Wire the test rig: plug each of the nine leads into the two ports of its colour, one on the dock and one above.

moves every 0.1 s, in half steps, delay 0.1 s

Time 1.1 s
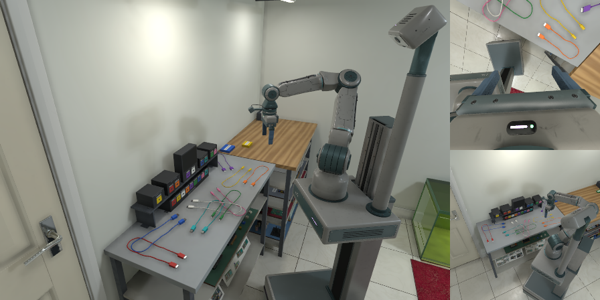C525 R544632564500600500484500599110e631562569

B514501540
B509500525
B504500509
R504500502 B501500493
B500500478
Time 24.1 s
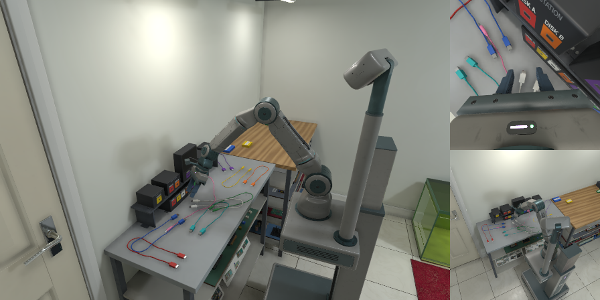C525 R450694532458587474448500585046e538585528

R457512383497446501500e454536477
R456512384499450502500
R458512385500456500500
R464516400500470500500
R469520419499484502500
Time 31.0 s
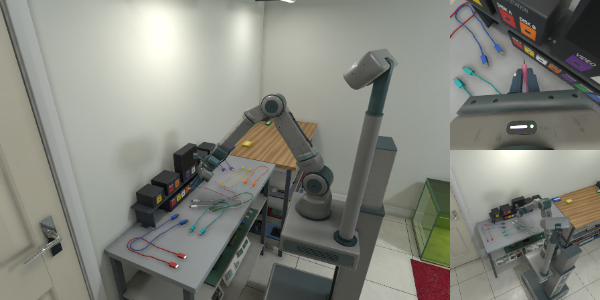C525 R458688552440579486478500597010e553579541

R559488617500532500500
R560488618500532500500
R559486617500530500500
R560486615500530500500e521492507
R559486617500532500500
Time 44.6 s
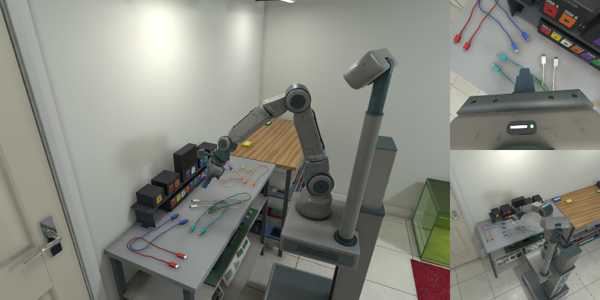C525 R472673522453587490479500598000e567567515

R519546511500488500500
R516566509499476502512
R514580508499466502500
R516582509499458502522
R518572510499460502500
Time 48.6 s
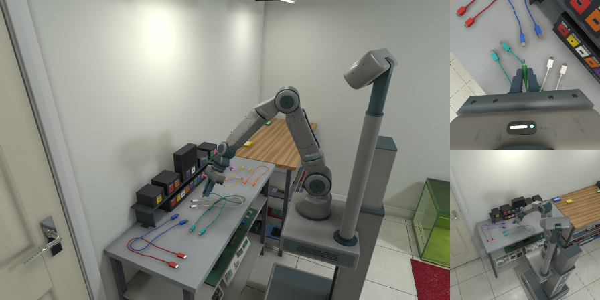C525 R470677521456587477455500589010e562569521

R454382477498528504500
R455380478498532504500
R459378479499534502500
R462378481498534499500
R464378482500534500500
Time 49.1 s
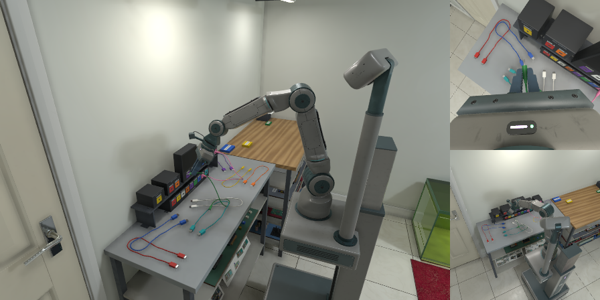C525 R459644515449586490482500598010e571565511

R466378483499532502500
R469374485500532509500
R473374487499534513500
R478372490502534522500
R480374491503532527500
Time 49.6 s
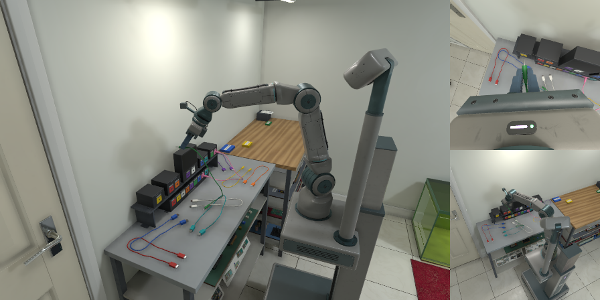C525 R451610512441580507512500599010e574564507

R485378494506530531500
R488384498508528532500
R493396501507526529500
R497406501506522522500
R499414502507516516500
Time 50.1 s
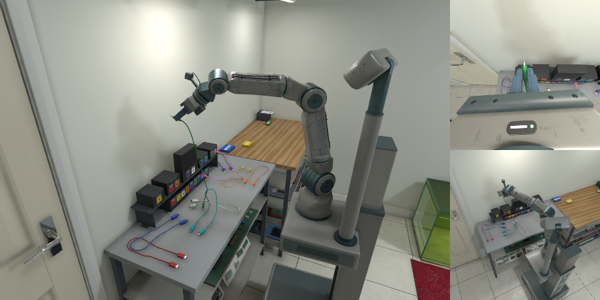C525 R448580511427562528536501593010e576564504

R502418501505512512500
R504420502502508508500
R504420500502504505500
R499420497
R494426494502500501500
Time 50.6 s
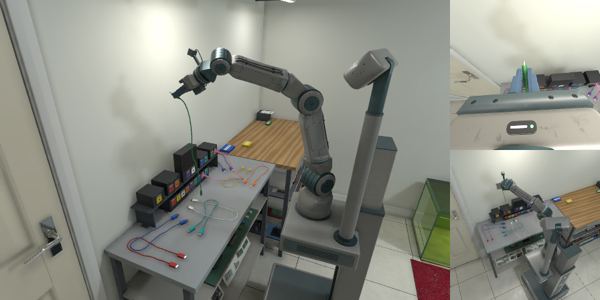C525 R449558511425556534542501591010e570566502

R477462480e442524473
R459502463
R450532454
R453548460
R459556463
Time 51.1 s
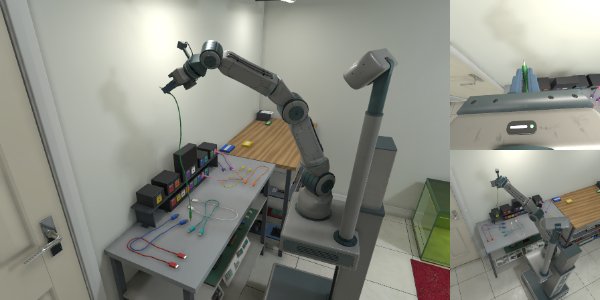C525 R439559502425556535542500591010e557572495

R459558463
R460562464
R465566472
R480570491
R494576511
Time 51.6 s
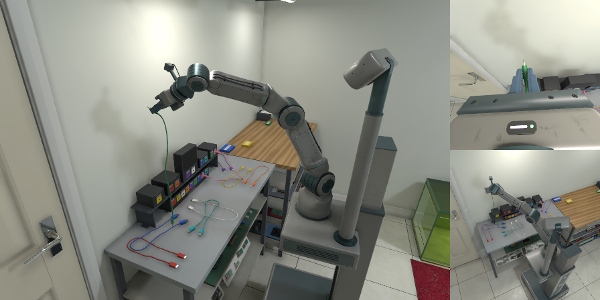C525 R430576495425556535542500591010e555574491

R512578532498500499500
R527580547497500496500
R540584561496500491500
R548590570493500484500
R553590577489502478500
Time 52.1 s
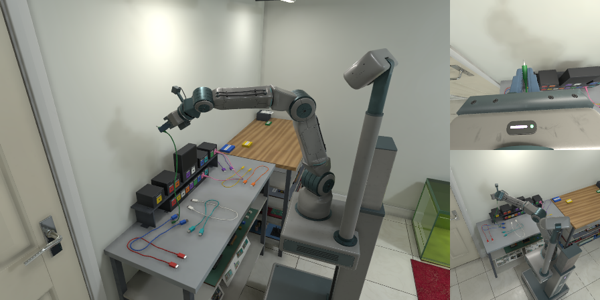C525 R437599508428561533542501591010e567567498

R555588578488500473500
R558584580487500470500
R564580583487500470500
R565574584487500470500
R565572584488500473500
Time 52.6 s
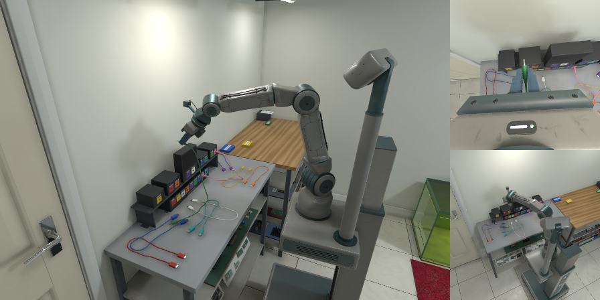C525 R453621530447581525542500591010e572565507

R566572587488500475500
R566570587490500481500
R565570589493500484500
R562574587495500488500
R559580583496502491500
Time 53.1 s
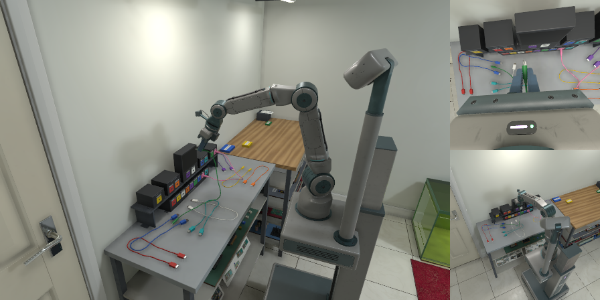C525 R471641553461590517542501591010e573565513

R552586579
R540596572501500503500
R527606563505500507500
R504614543506500510500
R482620524508500511500
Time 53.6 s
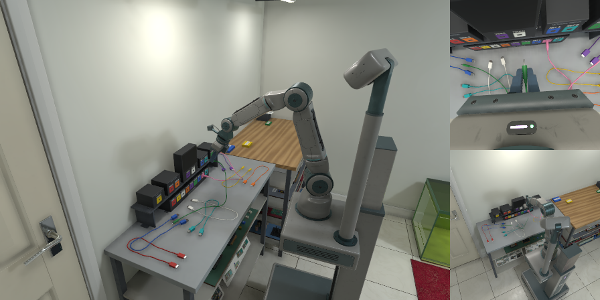C525 R480668571459589519543501591010e566567520

R465622517506500510500
R457616515
R454600518
R454580518
R462558515
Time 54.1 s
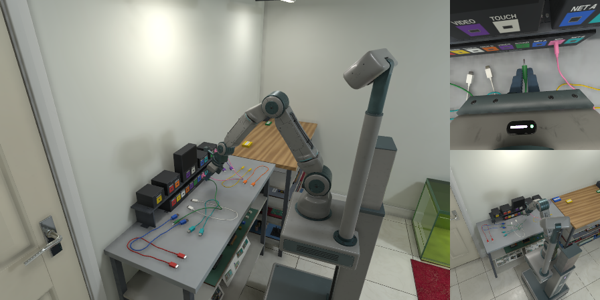C525 R469697576455587521543500590010e546580534

R471540511
R485520506
hold
hold
hold
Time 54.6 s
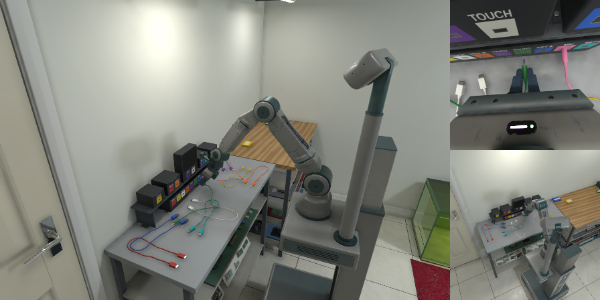C525 R465702577455587521542500591010e542585538

R498500499
hold
R500500500
hold
hold
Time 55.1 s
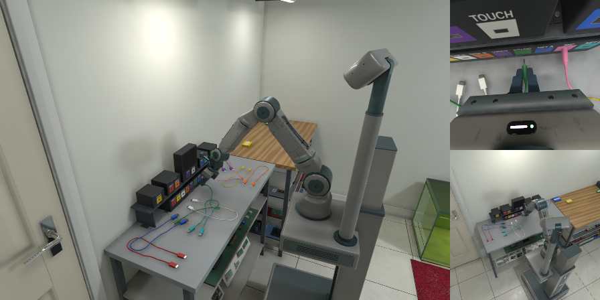C525 R465702577455587521542500591010e542585537

hold
hold
hold
hold
hold
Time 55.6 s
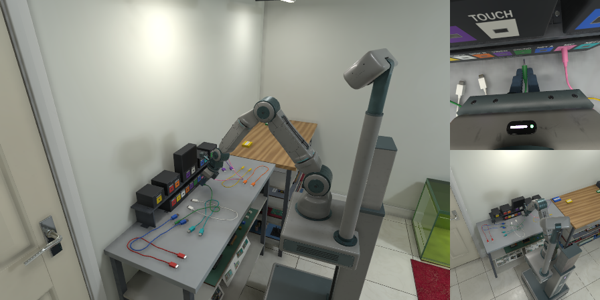C525 R465702577455587521542500591010e542585537

hold
R496500503
R491498504
R491498504
R491498504502500501500
R490500506
R488500505
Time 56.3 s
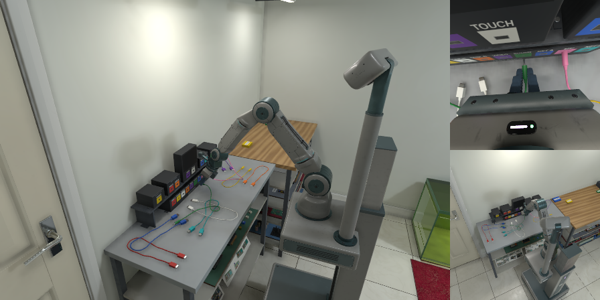C525 R463702578455587521542500591010e540586537

R491500504
R491500504
R490500506
R489498508
R487498507
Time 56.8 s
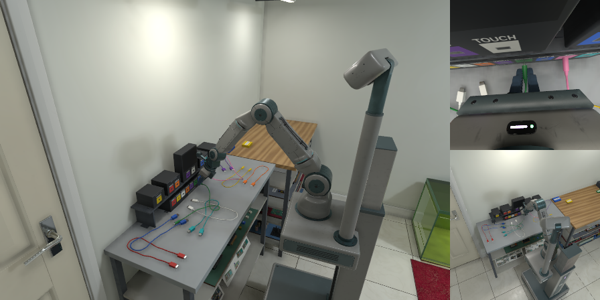C525 R461702579455587521542500591010e539587537

R487500507
R484500507
R483500511
R480500512
R481500510
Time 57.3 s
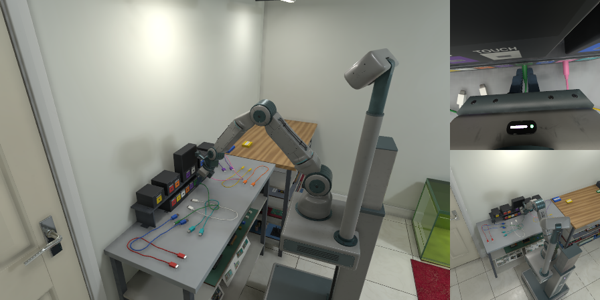C525 R459702580455587521542500591010e537588537

R478500511
R474500513
R496502503501500503500
hold
hold
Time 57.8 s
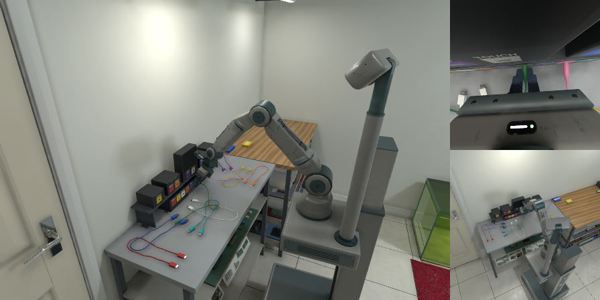C525 R459702580456588520542500591010e537588537

R496500503
hold
hold
hold
R499498502503502504511
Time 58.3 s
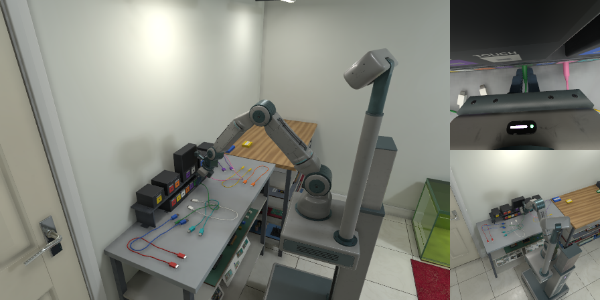C525 R459702580456587520542500591010e537588537

R502496501
R513480493
R523458488500498500500
R531438474500490500500
R528434458500478500500
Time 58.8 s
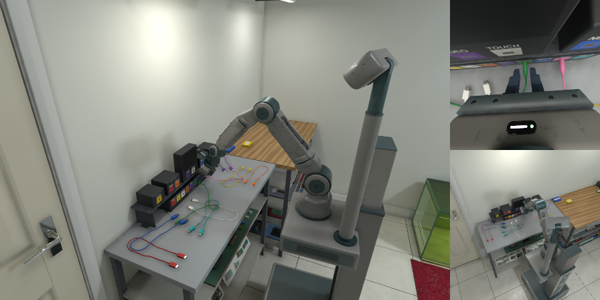C525 R463694577454587520540500592021e544582534

R504458431500462500500
R477490405500448500500
R462512395500440500500
R464514396500438500500
R465514398497438501500
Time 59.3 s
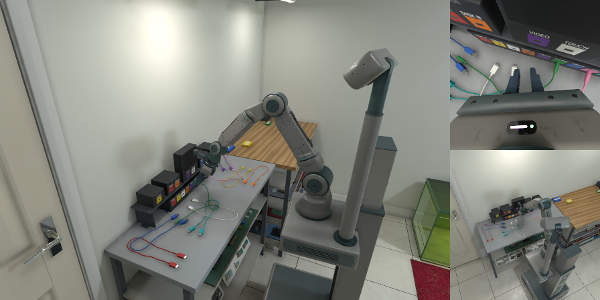C525 R458691553450587498495499600021e550580540

R463514397497438501500
R463516397500440500500
R464516396500440500500
R463516393497438501500
R463516397497442501500
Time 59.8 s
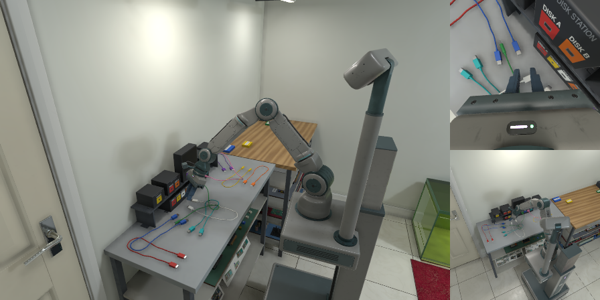C525 R448695525460587470441500581021e541589546

R467518406500456500500e450540484
R472522418500472500500e454532472
R480530445
R488534475499496502500
R496522491
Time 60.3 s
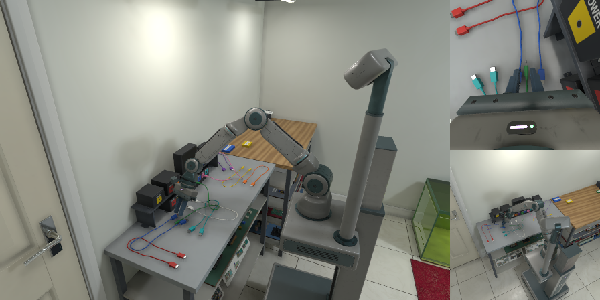C525 R441702508468586461424500564021e530598542

hold
R500500500
hold
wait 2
R491500495501506498500
R482504488501512498500
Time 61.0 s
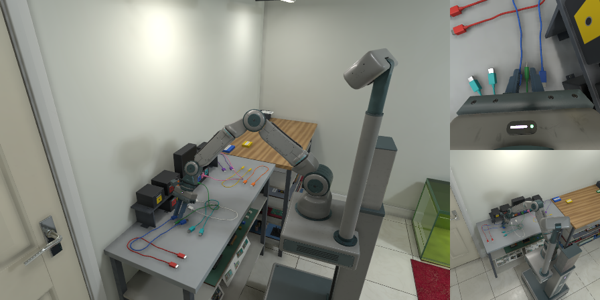C525 R441703507467586461424500565021e529599541

R480510482501512498500
R484518487501510498500
R489518491500506500500
R495516497
R498510499
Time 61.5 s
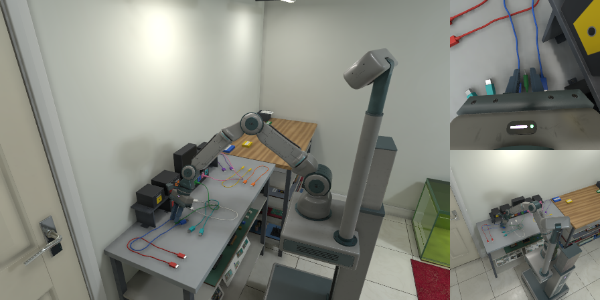C525 R437706504465587465430501571021e525601537

hold
hold
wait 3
R500502500
R500506500
R500508500
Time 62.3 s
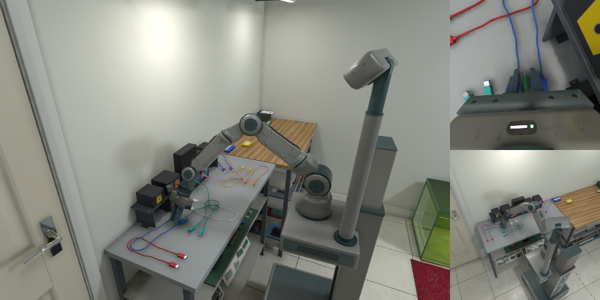C525 R437708504465587465430501571021e525602537

R500508500
R502508501
R500508500
R502506501
R504504505
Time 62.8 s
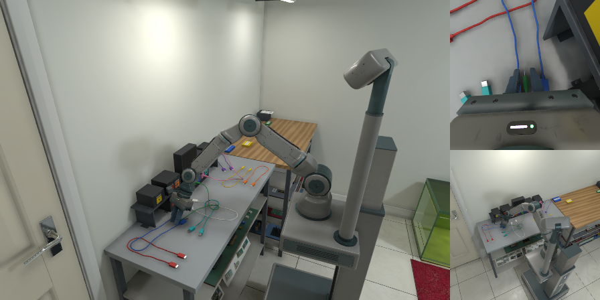C525 R437710504465587465430501571021e524603538

R507502508
R509502509
R508502507
R508500507
R507500508
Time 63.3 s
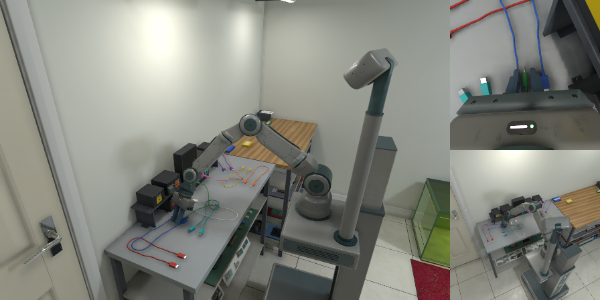C525 R438710505465587465430501571021e525603539

R507500508
R507502508
R508502507
R506502506
R503506504
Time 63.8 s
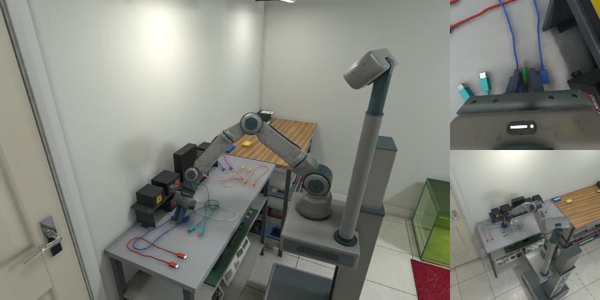C525 R440710508465587465430501571021e526602541

R502508501
hold
R500500500
hold
hold
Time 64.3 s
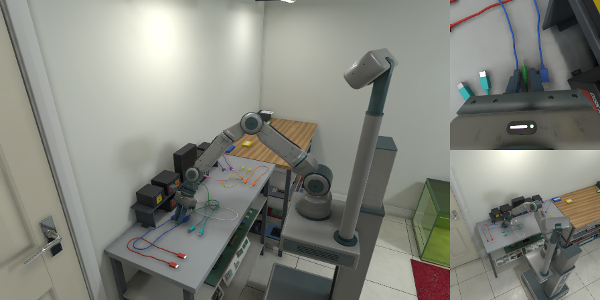C525 R441710508465587464430501571021e526602541

hold
hold
hold
R502502501500500500479
hold
hold
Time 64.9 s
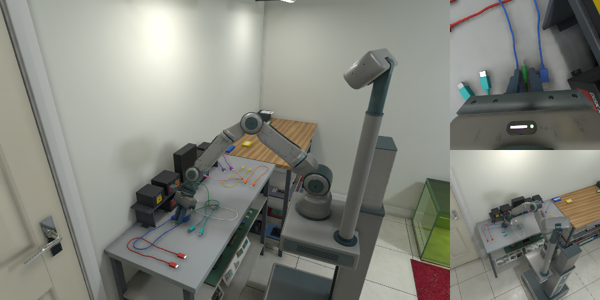C525 R441710508465587464430501571010e527602541

hold
hold
hold
R502478501502500501500
R505454503
R523430504502504501500
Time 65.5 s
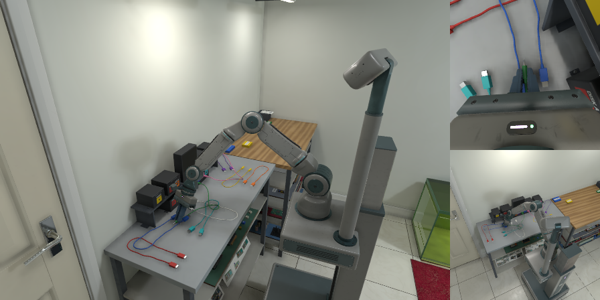C525 R441706508465587465430500571009e529599540

R541422513502508501500
R558428539500520500500
R567444569498532499500
R568462592500540500500
R563472601500546500500
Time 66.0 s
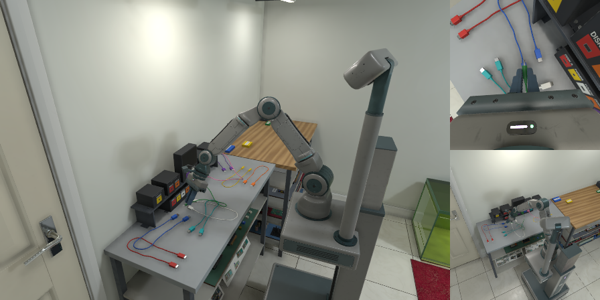C525 R456689522457587474447499585009e548581540

R558480605500550500500
R555484611501550498500
R554486612501550498500
R554488612500550500500
R554490612500550500500
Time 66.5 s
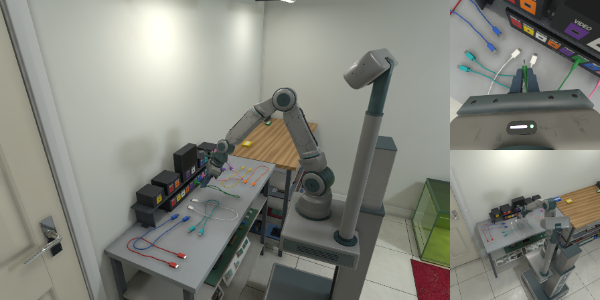C525 R472684551450587496491500600009e563573539

R552490613500550500500
R550490612501548498500
R552490613501546498500
R550492612500540500500
R549492614502532501500
